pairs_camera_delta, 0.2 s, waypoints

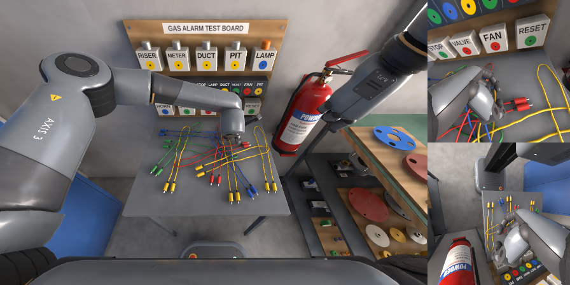R 297 -74 346, 29 -1 96, -63 75 20, 6, tips 17 30 108, 25 62 109, 6 44 75, -13 40 67. L 97 -13 646, 36 59 72, 41 59 -69, 6, tips 17 -30 108, 25 -62 109, 6 -44 75, -13 -41 67. Base. Head 0 50. Camera 1281, 0 -65 -76

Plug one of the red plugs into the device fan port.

R: position x=+0 y=+0 z=+0 rotation rx=+0.1 ry=-0.2 rz=-0.3 grip=+1 thumb thumb_x=+0 thumb_y=+0 thumb_z=+0 index index_x=+0 index_y=+0 index_z=+0 middle middle_x=+0 middle_y=+0 middle_z=-1 ring ring_x=+0 ring_y=+0 ring_z=+0 | L: position x=+8 y=+9 z=+15 rotation rx=+0.1 ry=+0.1 rz=-0.4 grip=+1 thumb thumb_x=+0 thumb_y=+0 thumb_z=+0 index index_x=+0 index_y=+0 index_z=+1 middle middle_x=+0 middle_y=+0 middle_z=+0 ring ring_x=+0 ring_y=+0 ring_z=+0 | base forward=+0 left=+0 turn_left=+0.0
